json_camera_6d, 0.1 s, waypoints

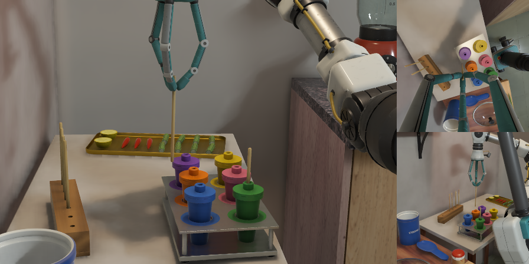R -42 -86 1160, -2 97 26, 69 20 -69, 2, tips 0 -8 199, 7 3 200, -6 3 200. Camera 1301, 1 -96 -28
{"arm": {"position": [-0.042, -0.086, 1.160], "rotation": [0.719, -0.164, 0.676, 0.695, 0.201, -0.691], "gripper": 0.002, "thumb": [0.000, -0.008, 0.199], "index": [0.007, 0.003, 0.200], "middle": [-0.006, 0.003, 0.200]}}

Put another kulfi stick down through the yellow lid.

{"arm": {"position": [0.047, -0.112, 1.201], "rotation": [0.718, -0.153, 0.679, 0.696, 0.181, -0.695], "gripper": 0.000, "thumb": [0.000, -0.005, 0.198], "index": [0.002, 0.001, 0.198], "middle": [-0.001, 0.000, 0.198]}}
